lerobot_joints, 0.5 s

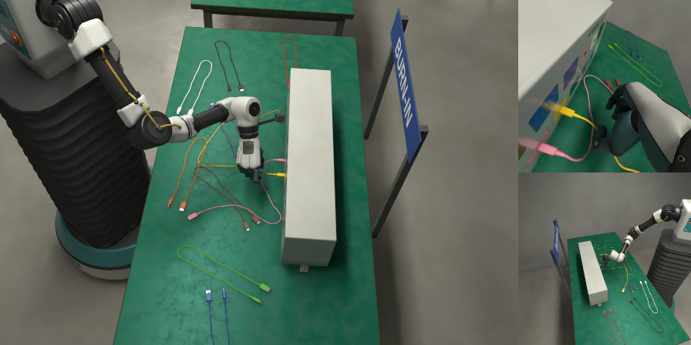R joints -12 45 84 14 -97 151, 225 -631 58, 14 -22 -97, -84 -54 0, 18, tips 17 24 106, 17 70 108, 6 44 74, -10 40 66, -22 39 60. Torso joints 439. Base. Camera -482 -1182 1344, 45 36 -82, 65 -76 3
{"j1.pos": -12.0, "j2.pos": 45.4, "j3.pos": 83.8, "j4.pos": 14.1, "j5.pos": -97.3, "j6.pos": 150.7, "grip.pos": 19, "thumb_x.pos": 16.6, "thumb_y.pos": 23.7, "thumb_z.pos": 106.2, "index_x.pos": 16.9, "index_y.pos": 70.2, "index_z.pos": 107.6, "middle_x.pos": 6.4, "middle_y.pos": 43.6, "middle_z.pos": 74.1, "ring_x.pos": -10.1, "ring_y.pos": 40.3, "ring_z.pos": 66.3, "little_x.pos": -21.7, "little_y.pos": 39.1, "little_z.pos": 59.8, "t1.pos": 438.9, "forward.pos": 0.0, "left.pos": 0.0, "turn_left.pos": 0.0}

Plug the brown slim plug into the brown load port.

{"j1.pos": -12.0, "j2.pos": 45.6, "j3.pos": 83.9, "j4.pos": 14.3, "j5.pos": -97.2, "j6.pos": 150.7, "grip.pos": 19, "thumb_x.pos": 16.6, "thumb_y.pos": 23.7, "thumb_z.pos": 106.1, "index_x.pos": 16.6, "index_y.pos": 70.0, "index_z.pos": 107.5, "middle_x.pos": 6.4, "middle_y.pos": 43.6, "middle_z.pos": 74.2, "ring_x.pos": -10.2, "ring_y.pos": 40.3, "ring_z.pos": 66.4, "little_x.pos": -21.5, "little_y.pos": 39.1, "little_z.pos": 59.9, "t1.pos": 438.9, "forward.pos": 24.9, "left.pos": 12.5, "turn_left.pos": -13.7}
